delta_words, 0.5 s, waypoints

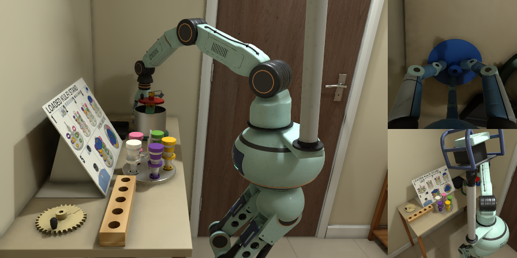R -221 473 1477, -1 100 -1, -10 -1 -99, 31, tips 0 -22 147, 22 13 147, -20 12 147. Base. Camera 1292, 2 33 94, 100 -7 0

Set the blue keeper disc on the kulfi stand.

R down 1 tipaway 0 close 26t500527485i468481478m532481478
